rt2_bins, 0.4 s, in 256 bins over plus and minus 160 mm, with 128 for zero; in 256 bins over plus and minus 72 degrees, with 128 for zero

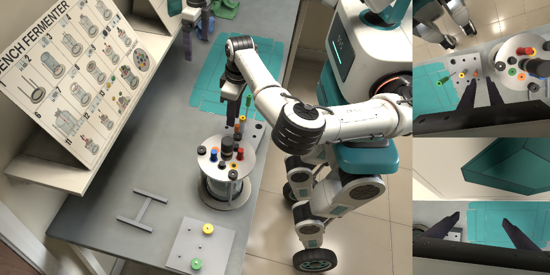R 550 -240 232, 0 0 -100, -39 -92 0, 128. L 428 74 193, 1 0 -100, 38 92 0, 29. Base. Camera 501 791 973, 1 -63 -77, -100 -2 0

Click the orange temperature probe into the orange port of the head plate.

0 128 128 128 128 128 128 0 117 118 115 128 128 128 196 128 128 128
